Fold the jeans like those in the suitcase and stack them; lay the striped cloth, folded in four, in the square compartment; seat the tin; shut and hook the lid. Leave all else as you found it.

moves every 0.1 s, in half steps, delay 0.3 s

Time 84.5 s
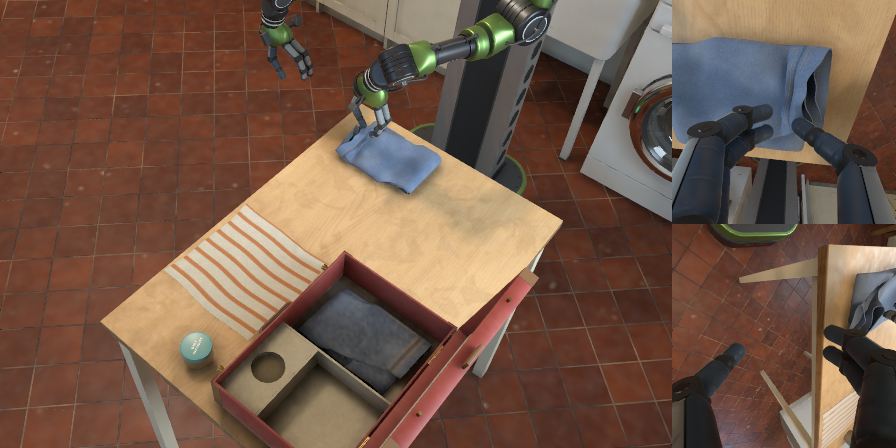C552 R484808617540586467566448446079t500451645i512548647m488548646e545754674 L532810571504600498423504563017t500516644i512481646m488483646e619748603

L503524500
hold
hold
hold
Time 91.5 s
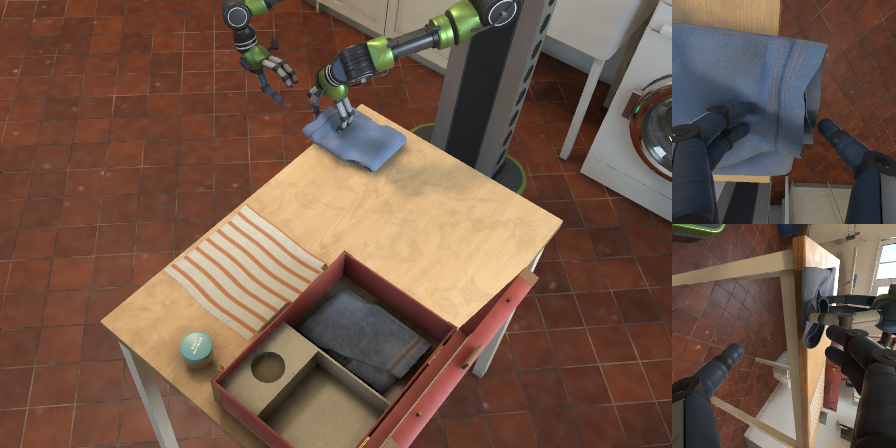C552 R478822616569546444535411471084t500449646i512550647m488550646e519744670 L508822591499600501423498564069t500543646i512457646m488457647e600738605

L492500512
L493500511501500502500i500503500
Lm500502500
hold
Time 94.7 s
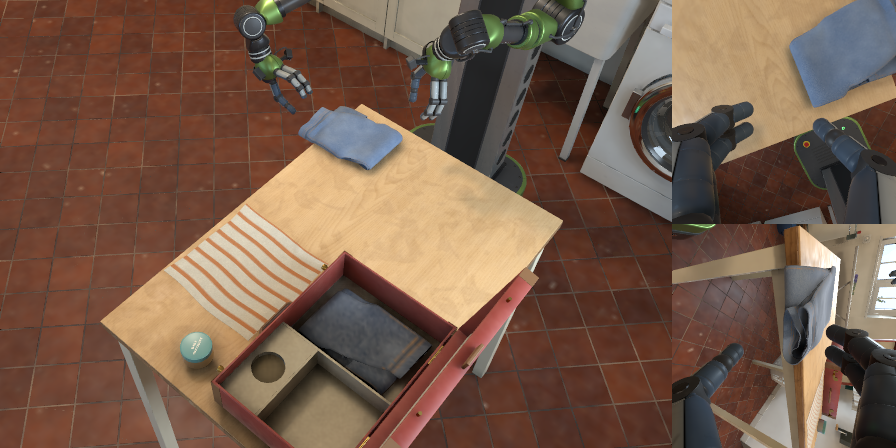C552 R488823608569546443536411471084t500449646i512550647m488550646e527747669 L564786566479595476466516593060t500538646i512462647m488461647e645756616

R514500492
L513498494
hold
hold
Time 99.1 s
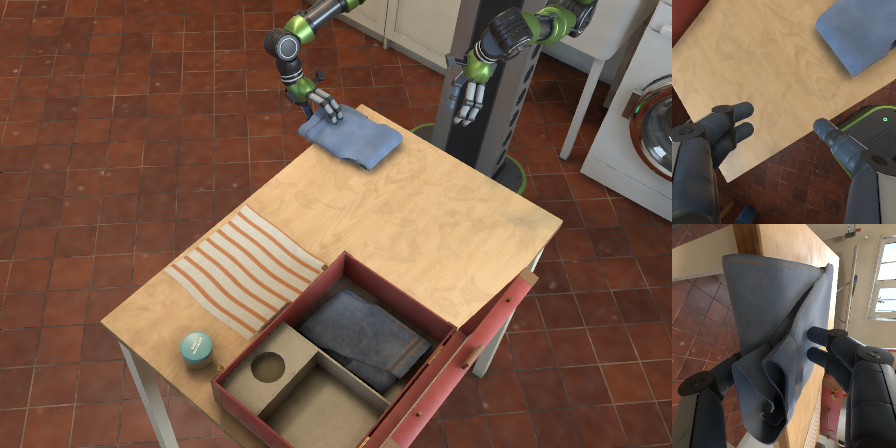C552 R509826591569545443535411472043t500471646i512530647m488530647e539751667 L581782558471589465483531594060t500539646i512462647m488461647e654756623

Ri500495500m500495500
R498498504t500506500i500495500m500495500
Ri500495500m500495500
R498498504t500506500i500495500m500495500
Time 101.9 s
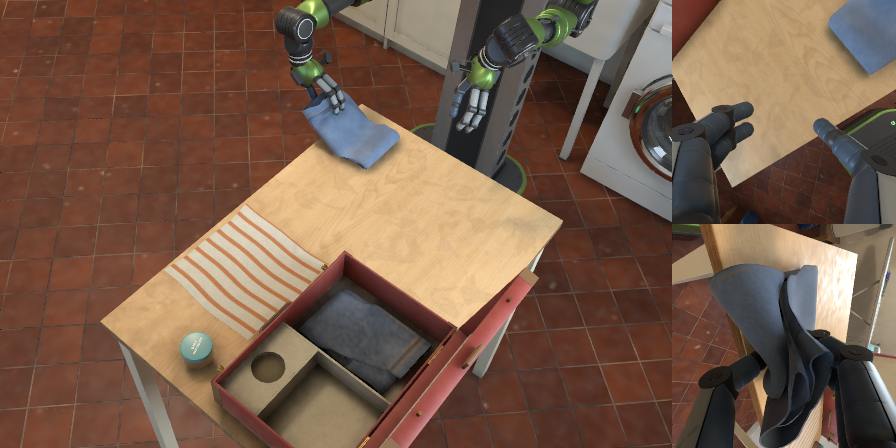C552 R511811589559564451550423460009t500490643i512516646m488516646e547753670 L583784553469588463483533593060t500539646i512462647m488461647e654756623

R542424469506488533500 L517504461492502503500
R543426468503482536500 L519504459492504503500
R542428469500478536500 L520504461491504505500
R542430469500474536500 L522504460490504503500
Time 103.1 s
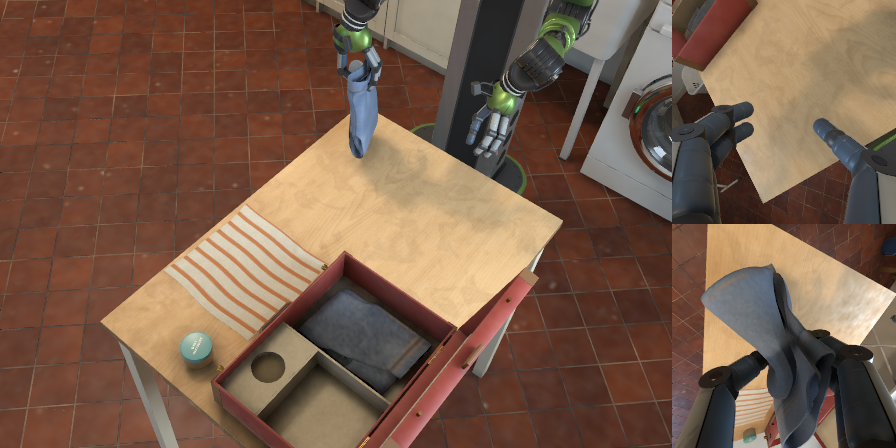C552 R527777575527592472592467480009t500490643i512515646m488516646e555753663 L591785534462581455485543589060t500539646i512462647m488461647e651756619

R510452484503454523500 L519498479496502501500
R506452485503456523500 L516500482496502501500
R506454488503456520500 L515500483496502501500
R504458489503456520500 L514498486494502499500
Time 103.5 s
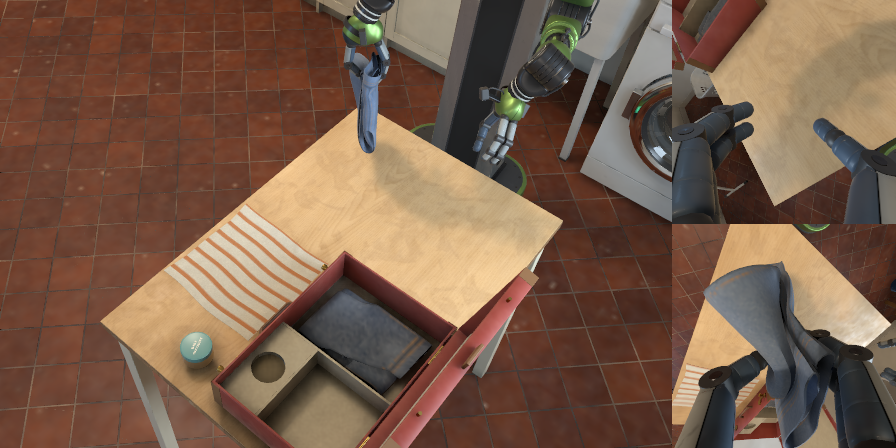C552 R530769571519596479598482503009t500490643i512515646m488515646e556752659 L595785529460578452486546588060t500539646i512462647m488461647e651756618

R503460490504458517500 L513498487494502499500
R504462492505460516500 L514498489496502501500
R502464493506460513500 L513498490496502501500
R502466493507462512500 L511498491
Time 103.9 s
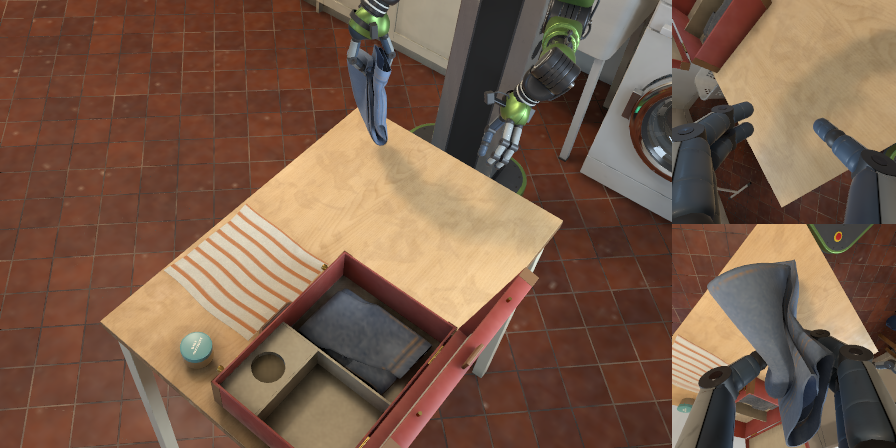C552 R530762569512598485596493527009t500490643i512515646m488515646e556751655 L597785526459577451487548587060t500539646i512462647m488461647e651756617

R501470494506464511500 L508498491497502500500
R501472494506466511500 L508498494497502500500
R499474496507466509500 L508498494
R499476496506468508500 L508498497497502500500
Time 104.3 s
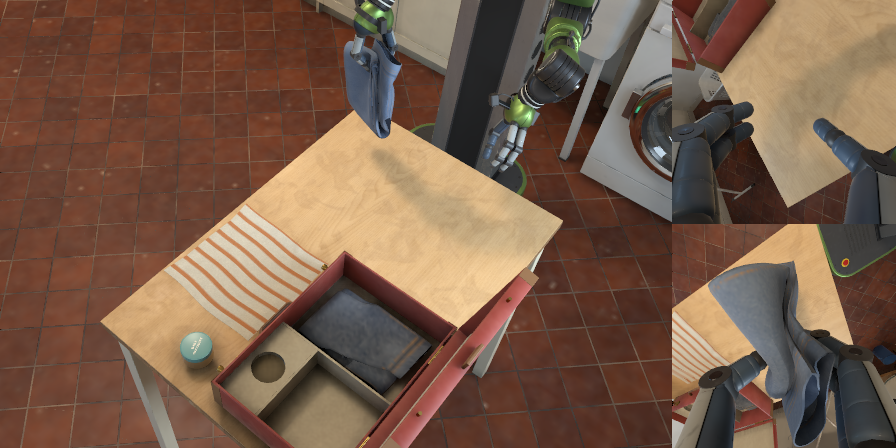C552 R530757567507599491588499547009t500490643i512515646m488515646e556749652 L599785524458576450488550586060t500539646i512462647m488461647e651756617

R499478496506470508500 L505498496
R498480497507470505500 L506500498
R498480497507472505500
R498482497507474505500 L504498499
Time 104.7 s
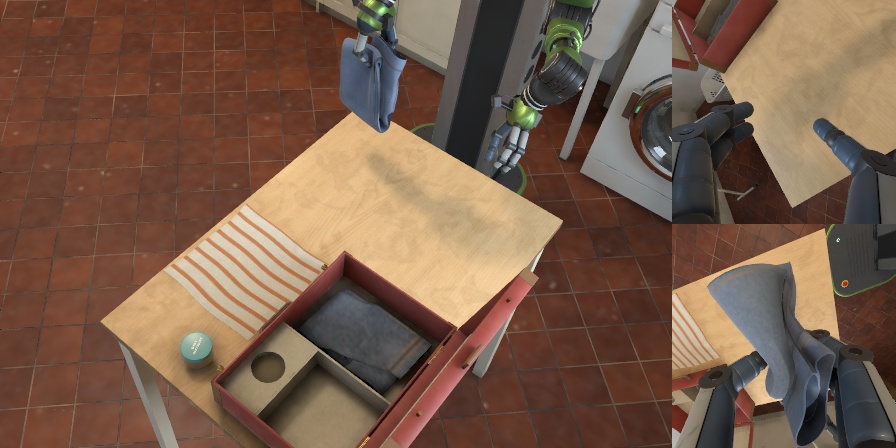C552 R530753566503600495578501563008t500490643i512515646m488515646e556748649 L600785523458575449489551585060t500539646i512462647m488461647e651756616

R499486498504482505500
R498492501501488502500 L501498502
R500496503
hold
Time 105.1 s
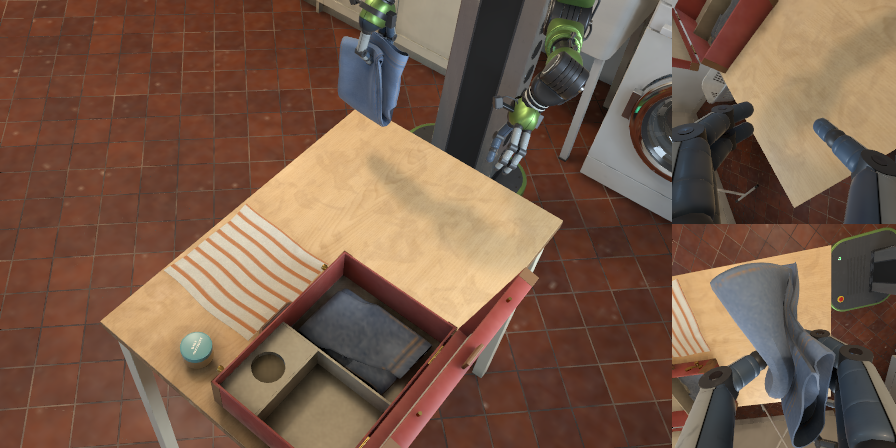C552 R530751566500600500567500574008t500490643i512515646m488515646e555747647 L601785522458575449489551585060t500539646i512462647m488461647e651756616

R501498504500500500500
hold
hold
hold
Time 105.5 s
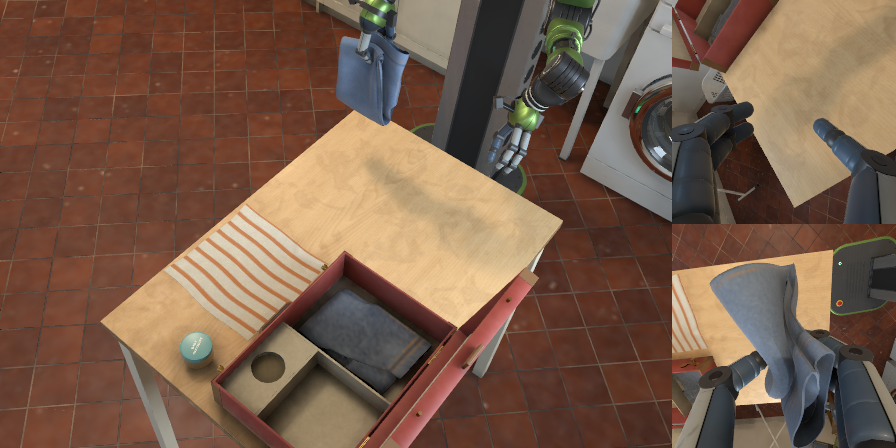C552 R530750565500600500565500576008t500490643i512515646m488515646e555747646 L601785522458575449489551585060t500539646i512462647m488461647e651756616

L498498504
hold
hold
hold
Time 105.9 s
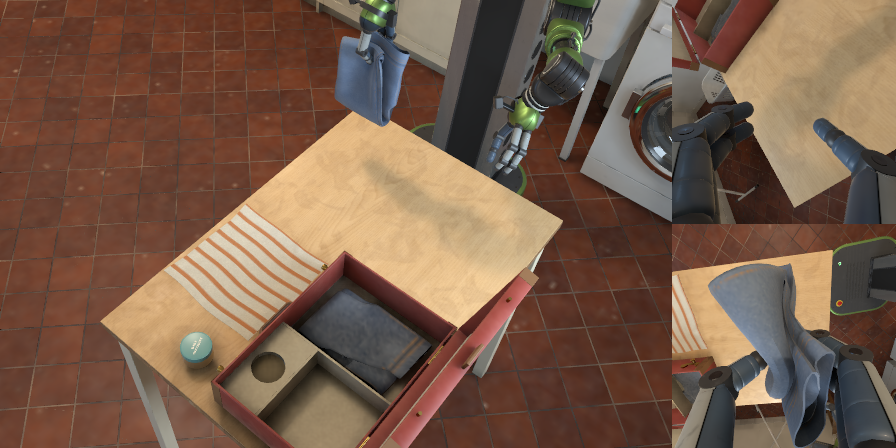C552 R530750566500600500565500576008t500490643i512515646m488515646e555747646 L601785522458575449489551585060t500539646i512462647m488461647e651756616

hold
hold
hold
hold
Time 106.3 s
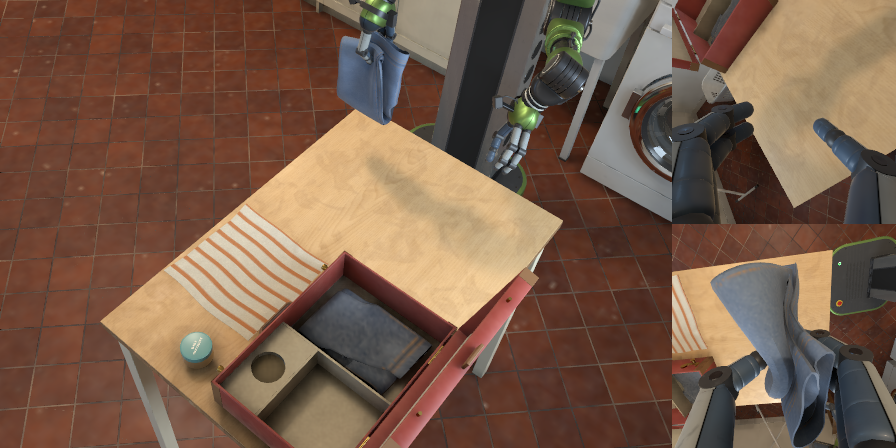C552 R530750566500600500565500576008t500490643i512515646m488515646e555747646 L600785523458575449489551585060t500539646i512462647m488461647e651756616

hold
B500499501
B499494506
B497486514
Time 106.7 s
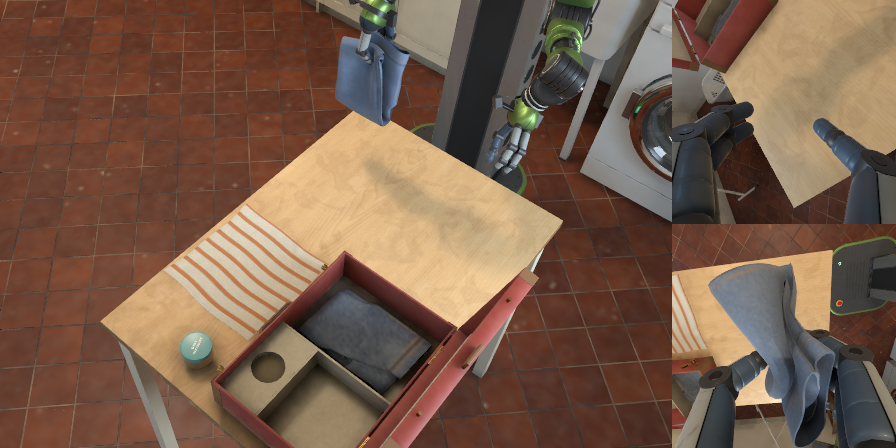C552 R530750566500600500565500576008t500490643i512515646m488515646e555747646 L600785523458575449489551585060t500539646i512462647m488461647e651756616

L498498504499502498500 B495478522
L496496508 B493470529
B492462537
B491454544
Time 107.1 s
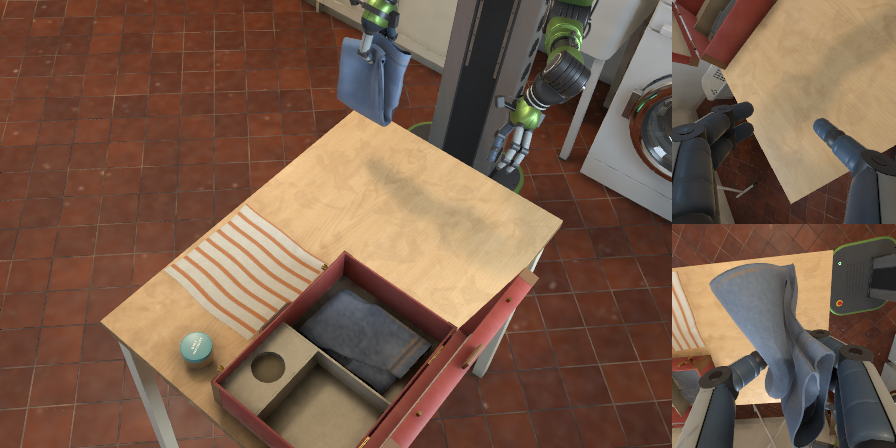C552 R531750565500600500563500578008t500490643i512515646m488515646e554747647 L602786524459575448486551585060t500539646i512462647m488461647e650756619

B491448550
B490443555
B489439560
B489436564
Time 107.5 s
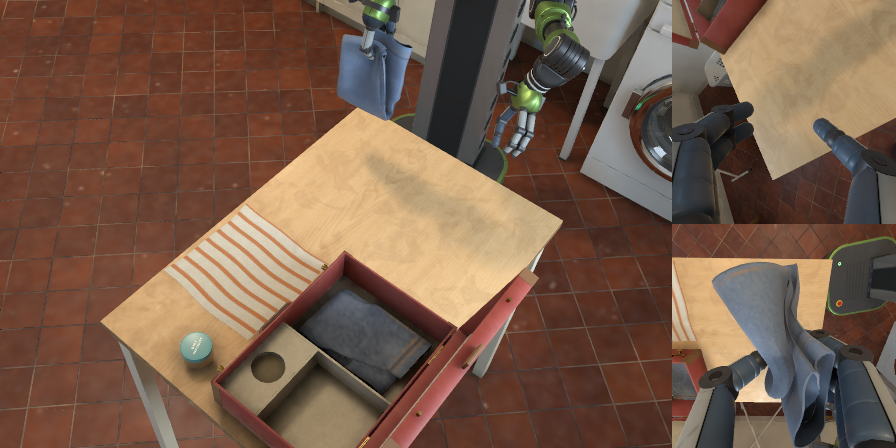C552 R531750569500600500553500585008t500490643i512515646m488515646e545747652 L607785537465575444478552583060t500539646i512462647m488461647e644756634

B489433566
B488431568
B488430568
B488430568
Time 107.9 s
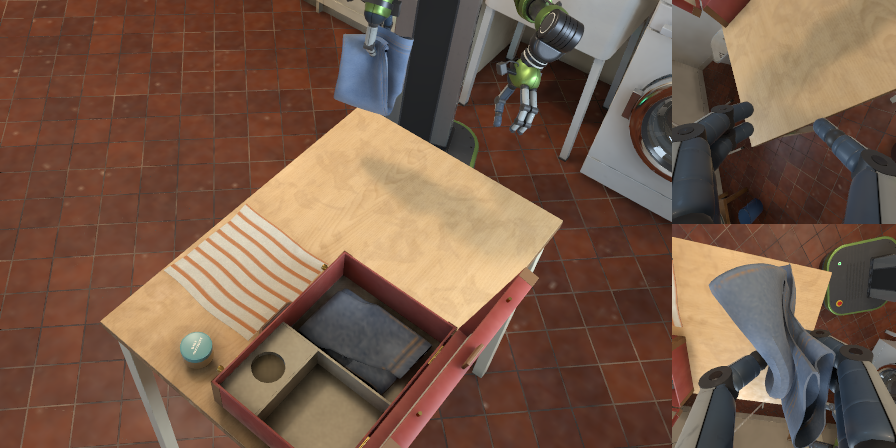C552 R531750573500600500537500593008t500490643i512515646m488515646e531747657 L612785555476575438463552577060t500539646i512462647m488461647e631756657

B488431567
B489434565
B489438561
B490442557
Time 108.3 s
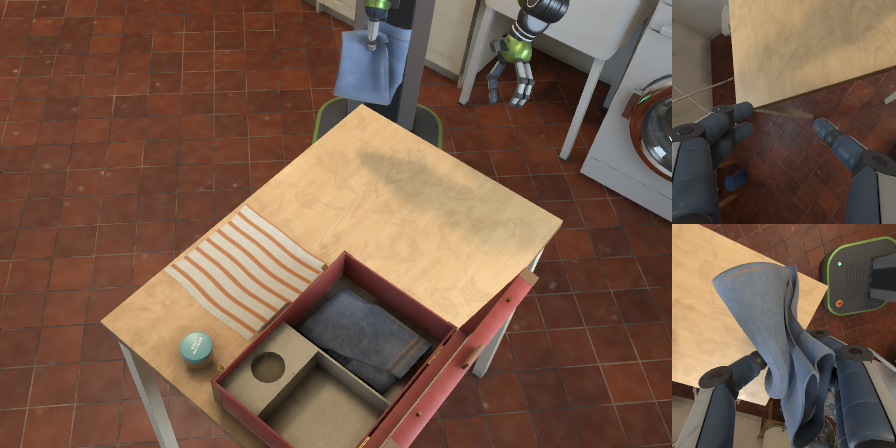C552 R530750578500600500517500599008t500490643i512515646m488515646e513747660 L613785577489575435448552568060t500539646i512462647m488461647e612756680

B490447552
B491453546
B492460539
B494467532
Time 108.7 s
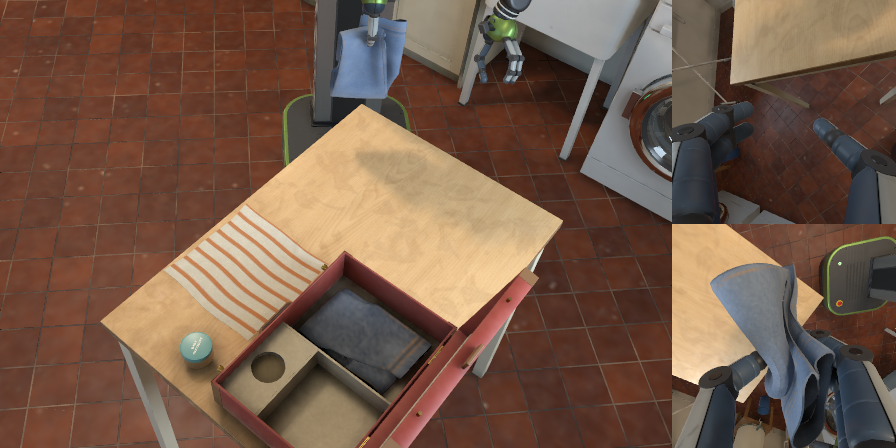C552 R528750582500600500499500600008t500490643i512515646m488515646e497747659 L610785596501575434437552558060t500539646i512462647m488461647e590756697

B495475525
B496483517
B498492508
B500496503
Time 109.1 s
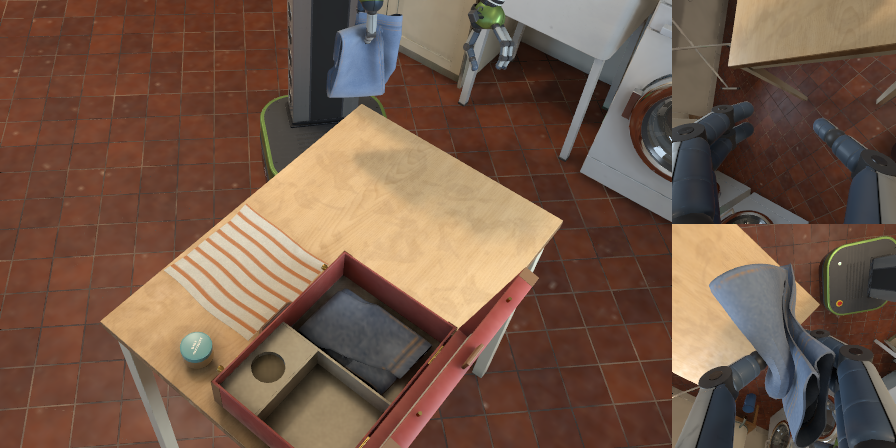C552 R527750584500600500488500599008t500490643i512515646m488515646e486747657 L606785607509575435431552550060t500539646i512462647m488461647e574756707

B502494504
B504487508
B507480512
B509473516
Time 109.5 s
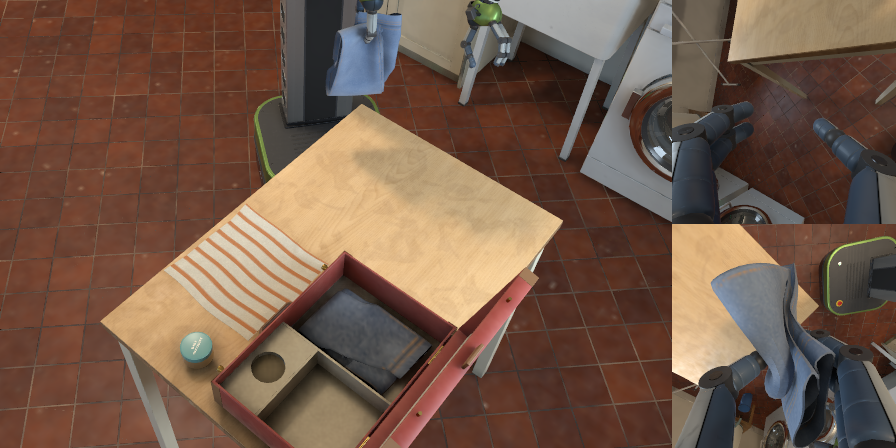C552 R527750584500600500486500599008t500490643i512515646m488515646e483747657 L606785609510575435429552548060t500539646i512462647m488461647e569756709

B511466520
B512460524
L498498501 B515455527
B517451530
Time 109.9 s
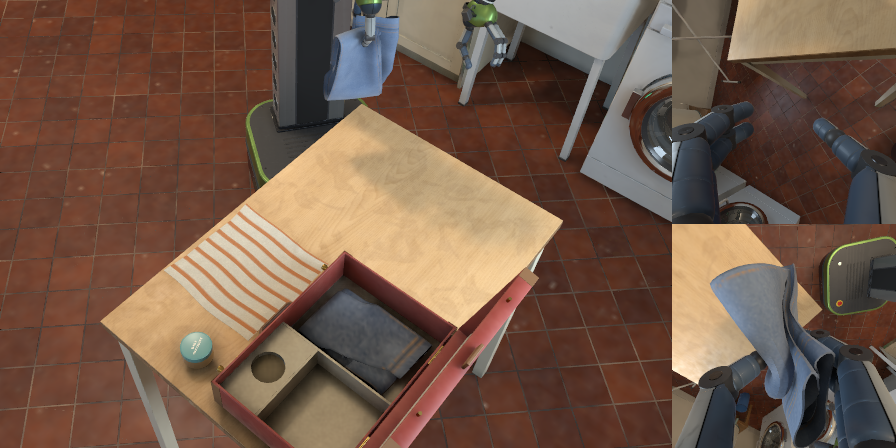C552 R524750580500600500482500598008t500490643i512515646m488515646e478747651 L602786608513575435427552546060t500539646i512462647m488461647e563756706

B518447533
B519443536
B521439538
B522436540
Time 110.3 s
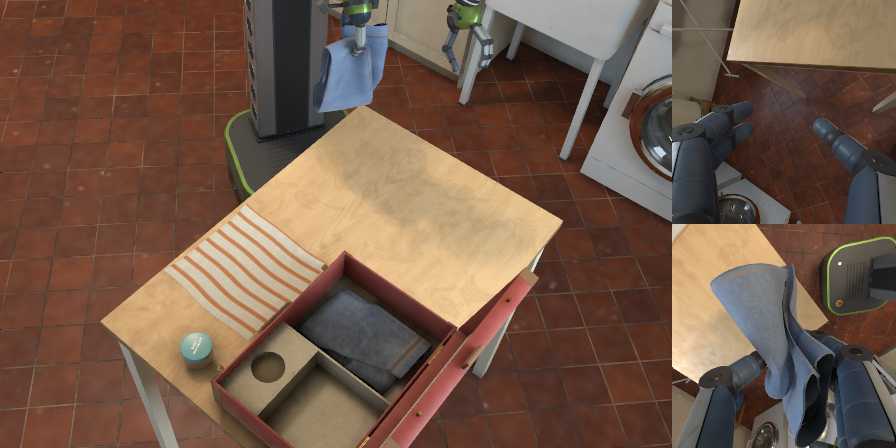C552 R518750571500600500473500596008t500490643i512515646m488515646e467747639 L594785605518575437424552539060t500539646i512462647m488461647e547756700

B523434541
B524432542
B524431542
B524431542
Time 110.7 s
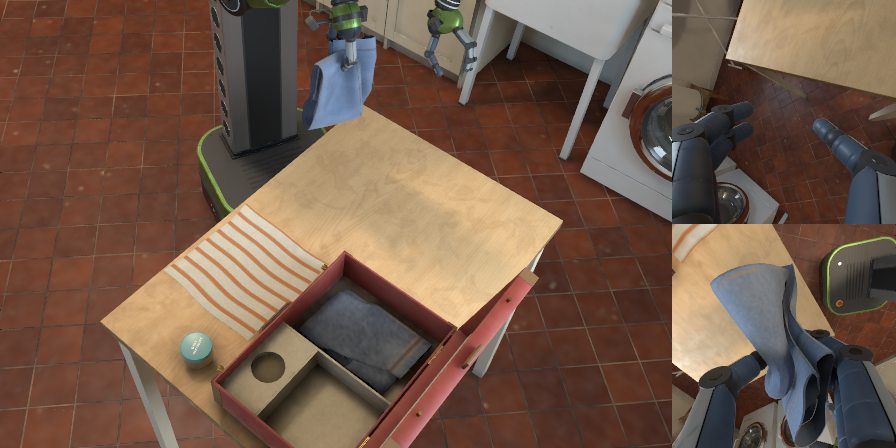C552 R512750557500600500462500593008t500490643i512515646m488515646e454747620 L583785601526575439420552530060t500539646i512462647m488461647e526756690

B524432542
B523433542
B523434541
B522436539
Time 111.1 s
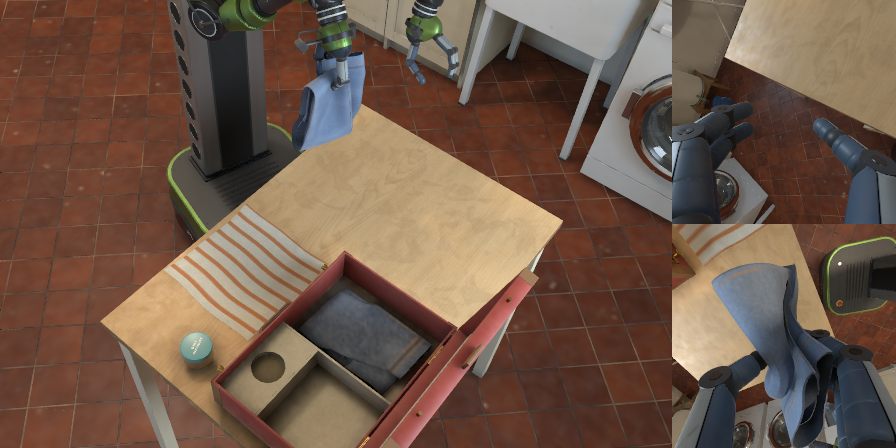C552 R506750541500600500451500587008t500490643i512515646m488515646e441747596 L571785593533575443417552520060t500539646i512462647m488461647e504756675

B521440537
B519444535
B518447532
B516452529
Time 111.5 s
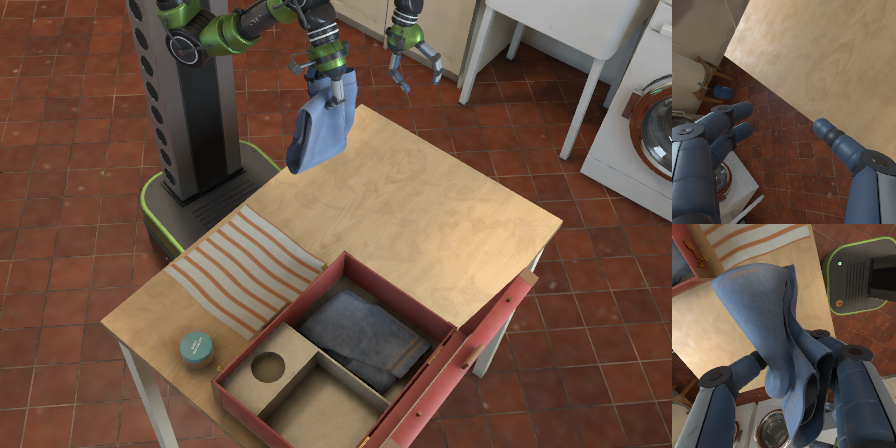C552 R503750526500600500441500581008t500490643i512515646m488515646e431747572 L561785585540575447415552510060t500539646i512462647m488461647e484756658

B514457526
B512463523
B510469520
B508475516
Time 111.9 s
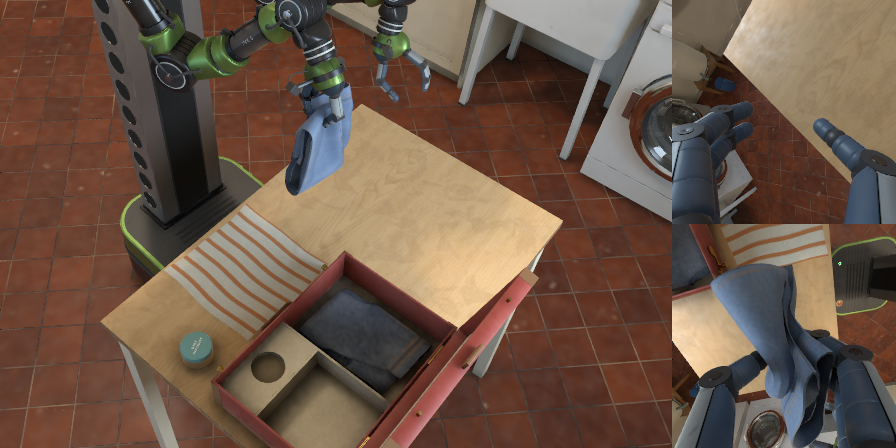C552 R502750514500600500433500575008t500490643i512515646m488515646e426747552 L554785578545575451414552502060t500539646i512462647m488461647e470756643

B506482511
B504488507
hold
hold
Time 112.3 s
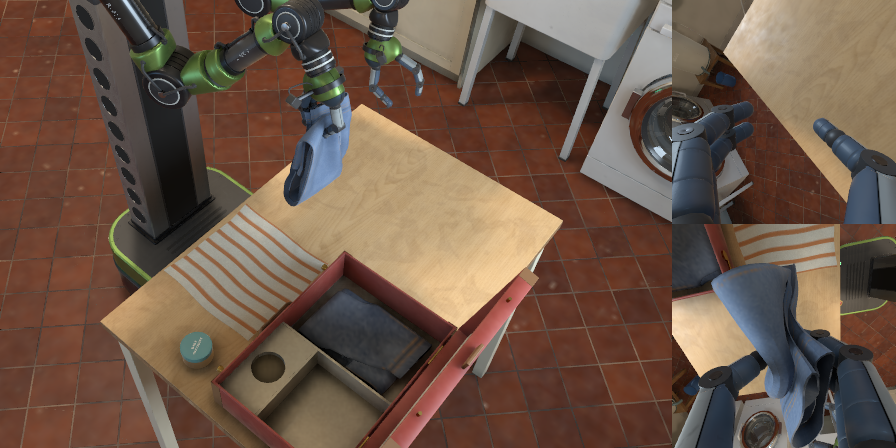C552 R502750507500600500429500571008t500490643i512515646m488515646e424747540 L550785574547575454414552497060t500539646i512462647m488461647e462756633

hold
hold
hold
hold
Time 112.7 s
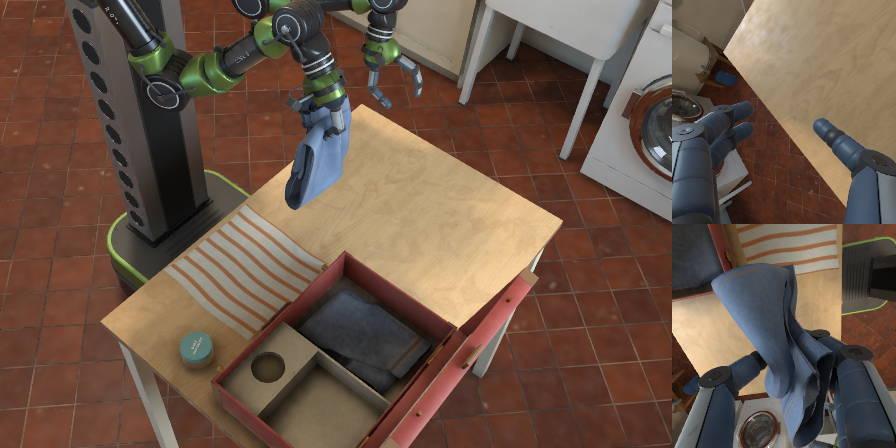C552 R502750506500600500429500570008t500490643i512515646m488515646e423747537 L550785573548575454414552496060t500539646i512462647m488461647e461756631

hold
hold
hold
hold
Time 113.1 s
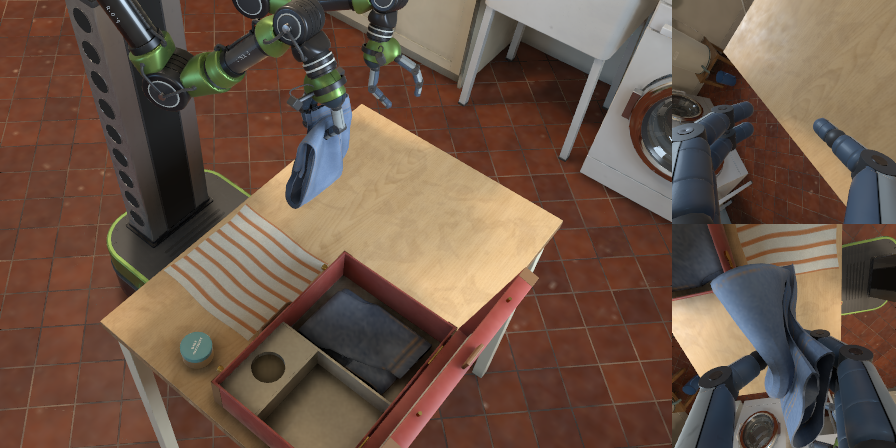C552 R502750506500600500429500570008t500490643i512515646m488515646e424747537 L550785574548575454414552496060t500539646i512462647m488461647e461756631

hold
hold
hold
hold
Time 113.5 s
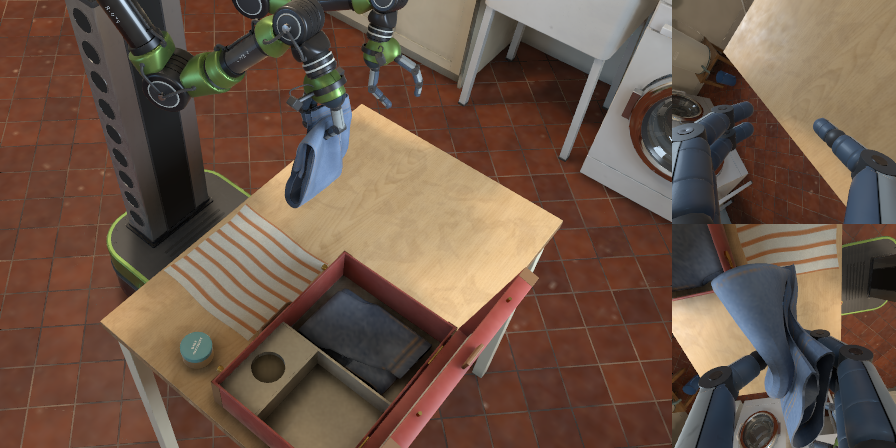C552 R502750506500600500429500570008t500490643i512515646m488515646e423747537 L550785574548575454414552496060t500539646i512462647m488461647e461756631

hold
hold
hold
hold
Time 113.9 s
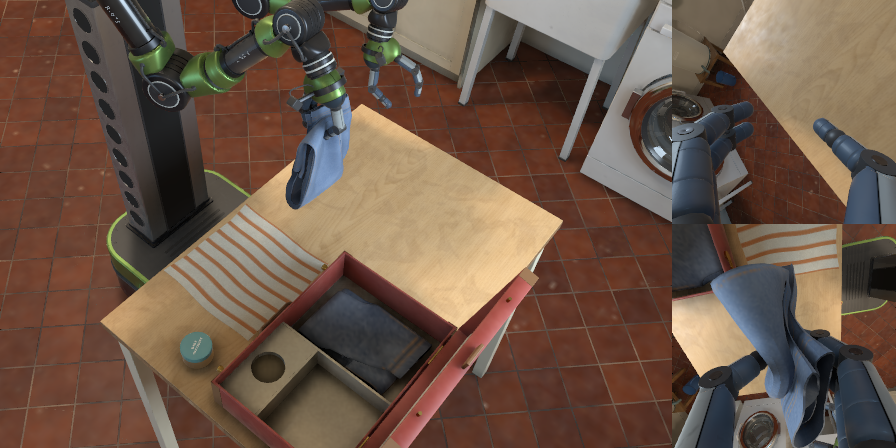C552 R502750506500600500429500570008t500490643i512515646m488515646e423747537 L550785574548575454414552496060t500539646i512462647m488461647e461756631

hold
hold
hold
hold
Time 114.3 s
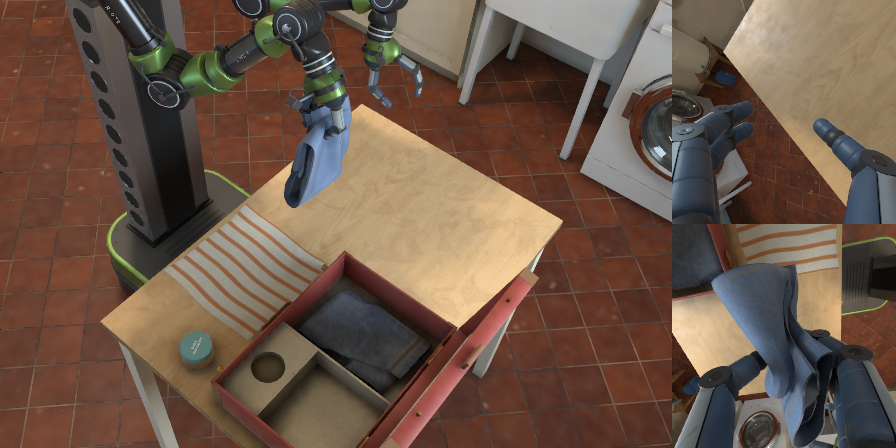C552 R502750506500600500429500570008t500490643i512515646m488515646e423747537 L550785574548575454414552496060t500539646i512462647m488461647e461756631

hold
hold
B503497500
B510491500
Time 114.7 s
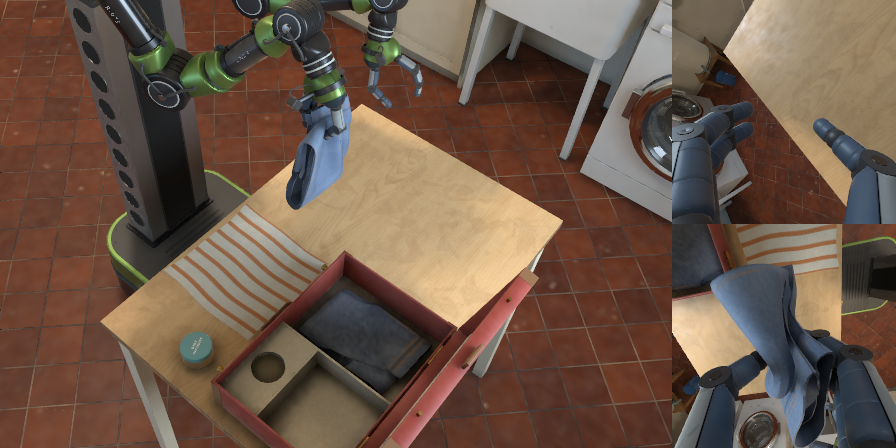C552 R502750506500600500429500570008t500490643i512515646m488515646e423747537 L550785574548575454414552496060t500539646i512462647m488461647e461756631

B520483501
B529475501
B537468501
B543463501
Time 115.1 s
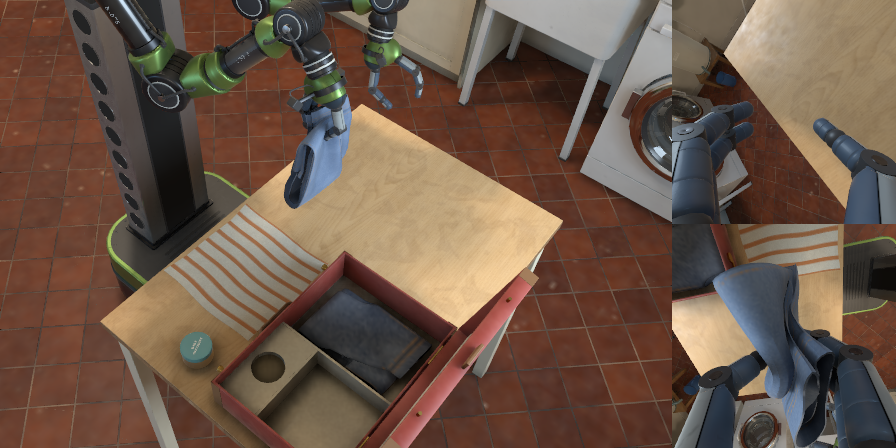C552 R503750504500600499429501570008t500490643i512515646m488515646e424747535 L551785571548575454414552496060t500539646i512462647m488461647e461756628

B547459501
B548457501
B548458501
B547460501
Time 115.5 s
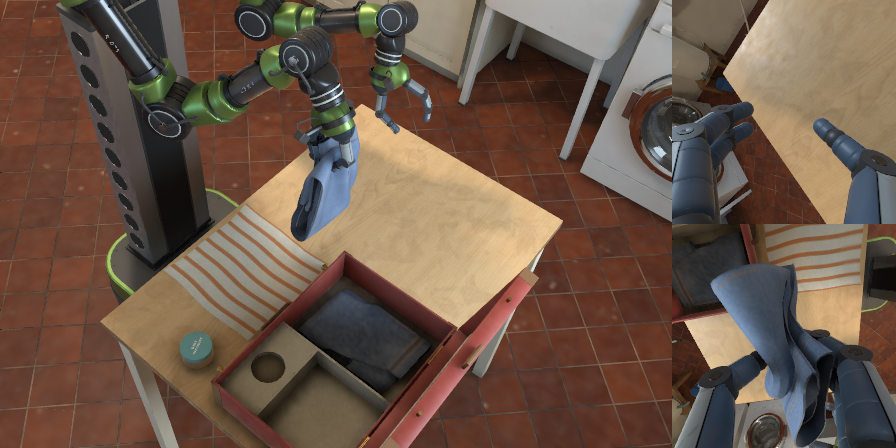C552 R507750481500600500429500570008t500490643i512515646m488515646e427747515 L554785549548575454414552496060t500539646i512462647m488461647e464756609

B543462501
B537467501
B530473501
B523481501
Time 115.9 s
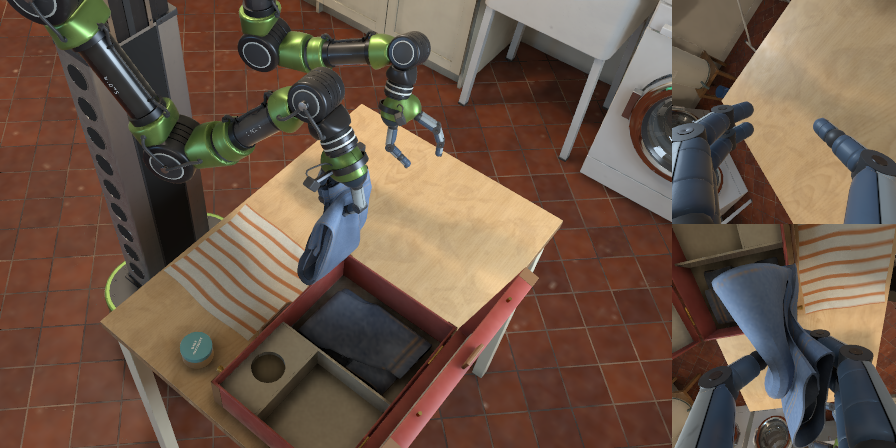C552 R511750454500600500428500570008t500490643i512515646m488515646e432747488 L559785522548575455414552495060t500539646i512462647m488461647e469756582

B513489501
hold
hold
hold
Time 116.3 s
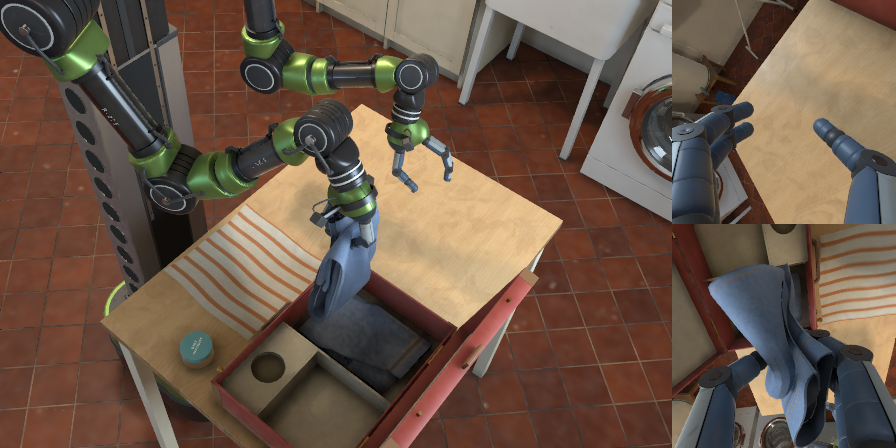C552 R514751438500600500428500570008t500490643i512515646m488515646e435747470 L561785506548575455415552495060t500539646i512462647m488461647e471756564

hold
hold
hold
hold
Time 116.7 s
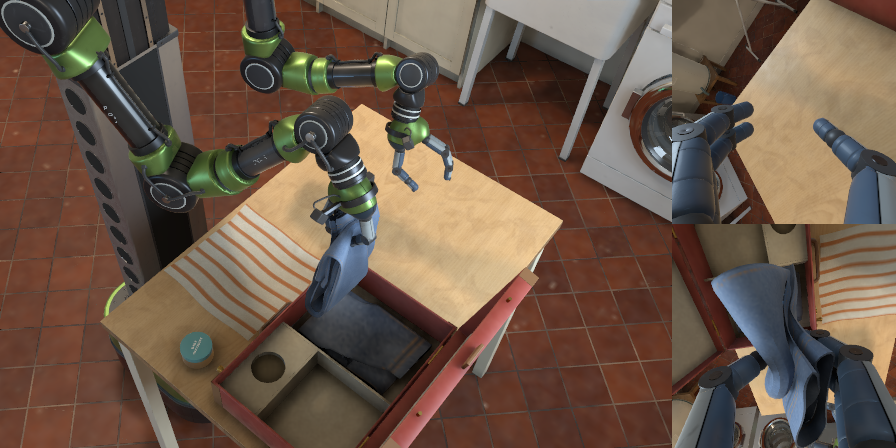C552 R514750440500600500428500569008t500490643i512515646m488515646e435747469 L561785508548575455415552495060t500539646i512462647m488461647e471756563

hold
hold
hold
hold
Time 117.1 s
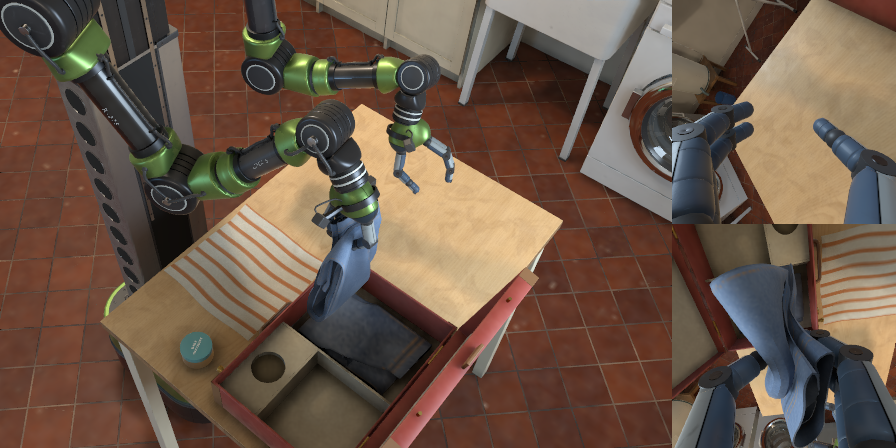C552 R515750438500600500428500570008t500490643i512515646m488515646e435747469 L562786506548575455414552495060t500539646i512462647m488461647e472756563

hold
hold
hold
hold
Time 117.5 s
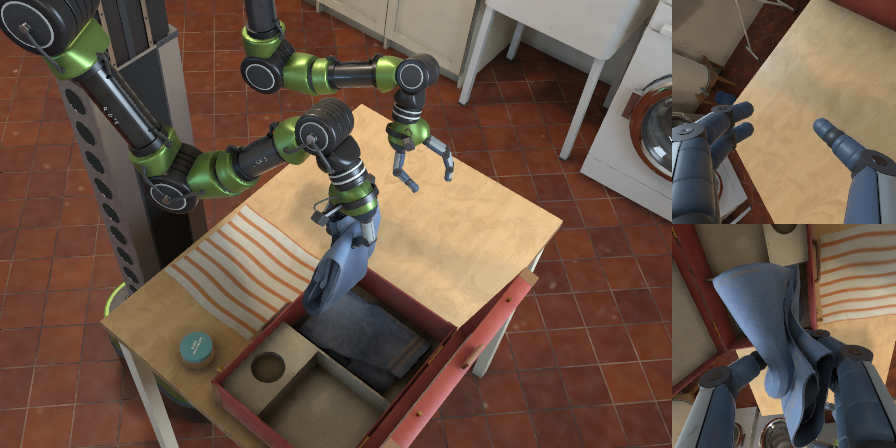C552 R514750439500600500428500569008t500490643i512515646m488515646e435747469 L562785507548575455415552495060t500539646i512462647m488461647e472756563

hold
hold
hold
hold
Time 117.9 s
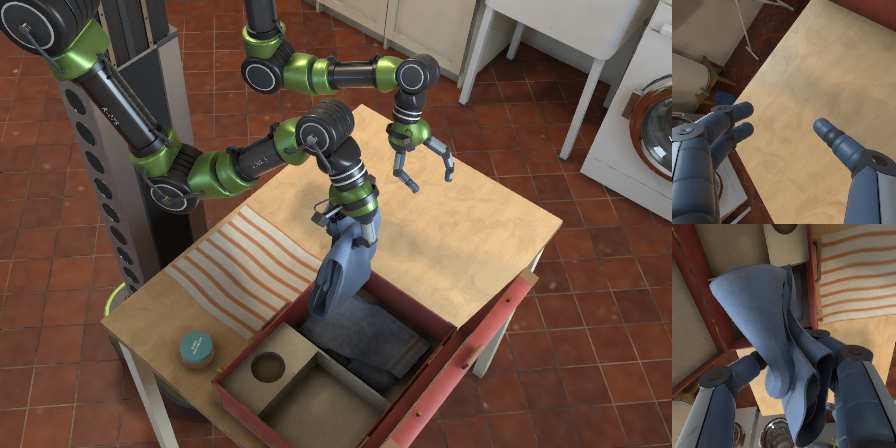C552 R515750439500600500428500569008t500490643i512515646m488515646e435747469 L562785507548575455414552495060t500539646i512462647m488461647e472756563

hold
hold
hold
hold
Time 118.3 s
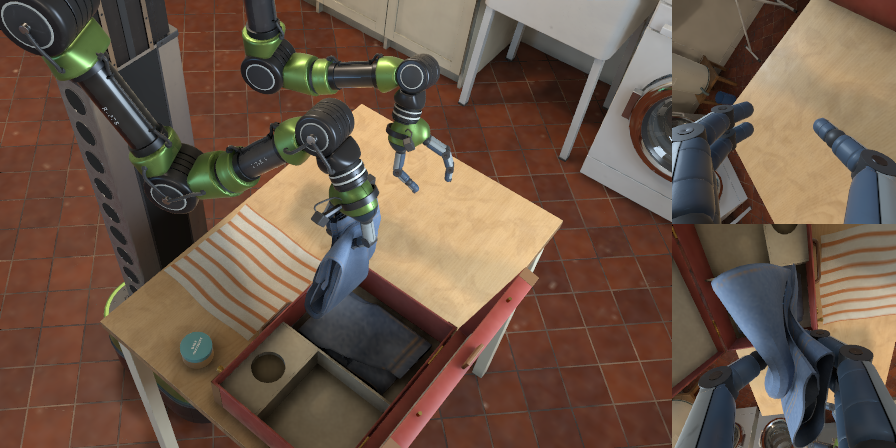C552 R515750439500600500428500569008t500490643i512515646m488515646e435747469 L562785507548575455414552495060t500539646i512462647m488461647e472756563

hold
hold
hold
R498502501502498503500
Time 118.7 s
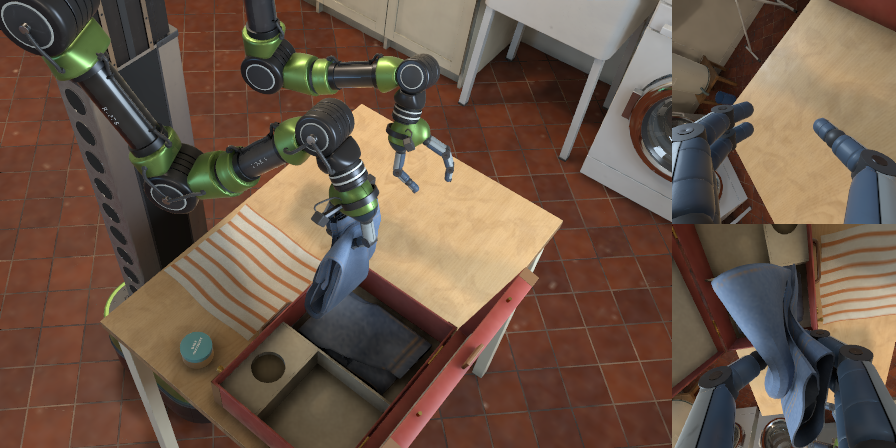C552 R515750439500600500428500569008t500490643i512515646m488515646e435747469 L562785507548575455414552495060t500539646i512462647m488461647e472756563

R500508500505498506500
R504518499507496509500
R507526499510496513500
R509538498515494516500
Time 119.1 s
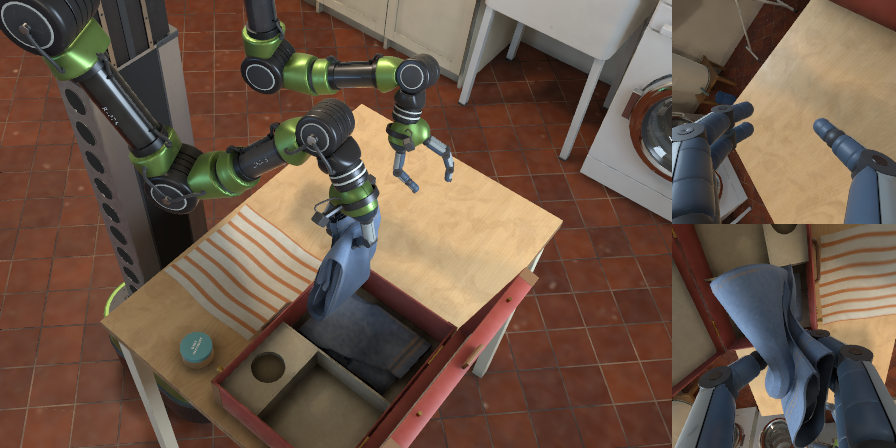C552 R515751439499600500428499569008t500490643i512515646m488515646e436747469 L562785507548575455415552495060t500539646i512462647m488461647e472756563

R510548497519494521500
R511560494520492522500
R511564494520492522500
R508562494519494521500
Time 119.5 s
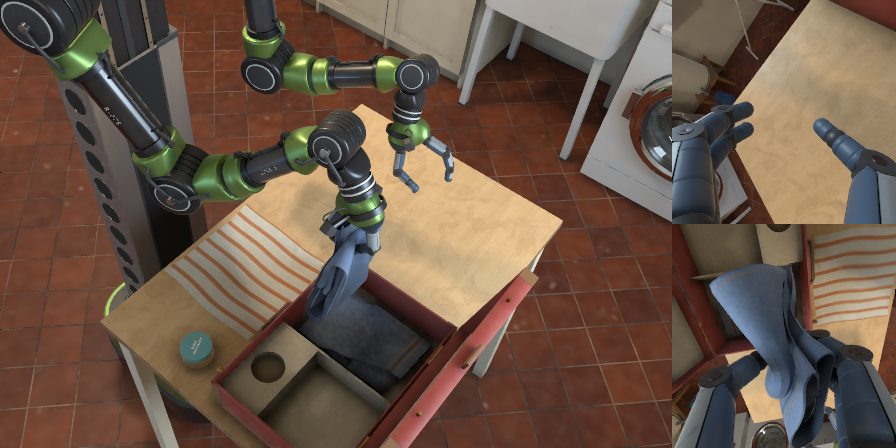C552 R516756439492599507427489567008t500490643i512515646m488515646e438746468 L562785507548575455415552495060t500539646i512462647m488461647e472756563

R506558495517496518500
R503546495514496514500
R502536496510498510500
R500520497507498505500
